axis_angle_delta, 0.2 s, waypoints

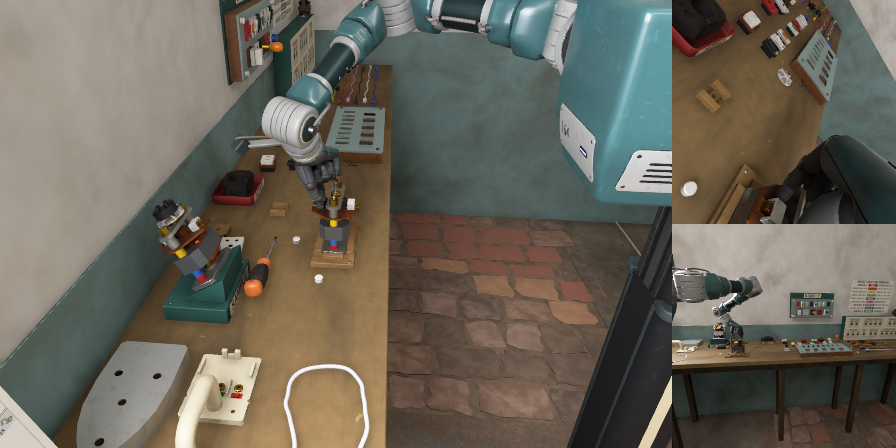R 466 -234 911, -24 -2 -97, 2 -100 2, 15, tips 14 26 124, 15 67 126, 7 45 63, -10 43 56, -22 42 51. Base. Camera 344 642 1375, 9 -86 -51, -99 -10 0

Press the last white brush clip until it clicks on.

position: 0.0 -0.1 0.5; gripper: 1.6; thumb: 0.0 -0.1 0.0; index: 0.0 0.2 0.0; middle: 0.0 -0.1 0.6; ring: 0.0 -0.4 0.4; little: 0.1 -0.2 0.5
base: 0.0 0.0 0.0
